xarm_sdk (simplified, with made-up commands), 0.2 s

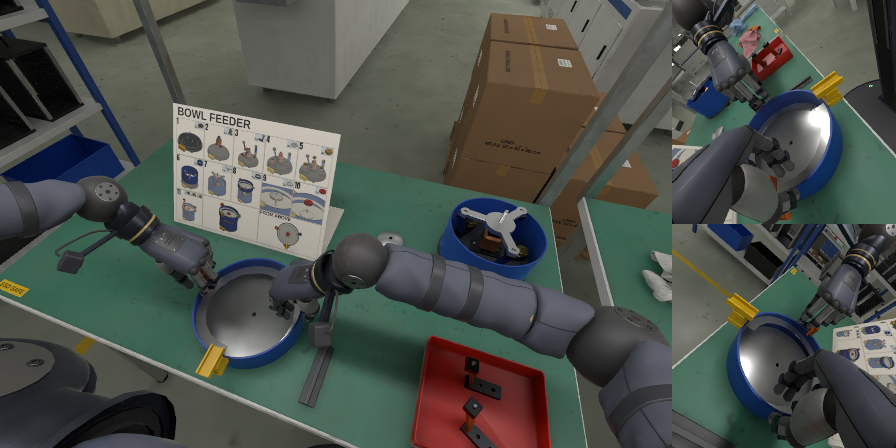R 342 183 909, 1 0 -100, -2 100 0, 20, tips 15 29 124, 24 65 125, 6 64 125, -10 40 66, -22 39 60. L 328 391 909, 0 -1 -100, -12 99 -1, 19, tips 15 -30 124, 23 -64 126, 6 -64 125, -10 -40 66, -22 -39 59. Base. Head 20 48. Camera 124 27 1439, 63 23 -74, 34 -94 0
right.set_servo_cartesian([342.0, 182.6, 909.4, -179.8, 0.3, -179.1])
right.set_gripper_position(179)
right.move_thumb(14.9, 29.2, 124.3)
right.move_index(23.5, 64.6, 125.0)
right.move_middle(6.1, 64.2, 125.1)
right.move_ring(-10.1, 40.0, 66.3)
right.move_little(-21.7, 39.0, 60.1)
left.set_servo_cartesian([328.0, 391.2, 909.3, -179.7, 0.1, -173.3])
left.set_gripper_position(171)
left.move_thumb(15.2, -29.7, 123.9)
left.move_index(23.3, -63.9, 125.9)
left.move_middle(6.5, -64.1, 125.3)
left.move_ring(-9.7, -40.3, 65.8)
left.move_little(-21.5, -39.3, 59.2)
base.move(0.0, 0.0, 0.0)
head.move(20.1, 47.9)

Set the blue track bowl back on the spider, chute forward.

right.set_servo_cartesian([342.6, 182.9, 905.4, -179.8, 0.3, -179.1])
right.move_thumb(14.9, 28.9, 124.4)
right.move_index(23.5, 64.9, 125.9)
right.move_middle(6.0, 64.0, 125.4)
right.move_ring(-10.1, 40.1, 65.5)
right.move_little(-21.5, 39.0, 60.2)
left.set_servo_cartesian([328.3, 392.0, 904.7, -179.7, 0.0, -173.3])
left.set_gripper_position(172)
left.move_thumb(15.3, -29.5, 123.9)
left.move_index(23.3, -63.8, 125.9)
left.move_middle(6.4, -64.3, 125.4)
left.move_ring(-9.8, -40.3, 65.8)
left.move_little(-21.4, -39.3, 59.3)
